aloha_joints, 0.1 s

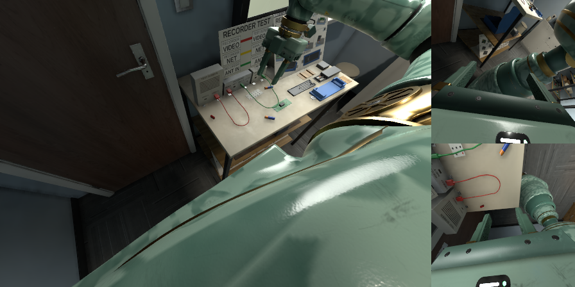R joints 31 87 -20 109 140 -112 -37, 366 -431 1065, -2 25 -97, -100 -8 0, 53. L joints -44 47 -6 96 150 -63 89, 135 265 772, 26 -88 -40, -81 -42 41, 110. Torso joints 369. Base. Camera 108 -37 1387, 39 -27 -88, -57 -82 0
[-0.770, 0.823, -0.099, 1.676, 2.613, -1.094, 1.547, 1.00, 0.533, 1.518, -0.342, 1.894, 2.443, -1.959, -0.653, 0.48, 0.369, 0.000, 0.000, 0.000]

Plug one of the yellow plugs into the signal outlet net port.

[-0.770, 0.823, -0.100, 1.676, 2.613, -1.095, 1.547, 1.00, 0.533, 1.519, -0.342, 1.895, 2.443, -1.958, -0.654, 0.48, 0.369, 0.031, 0.035, -0.035]
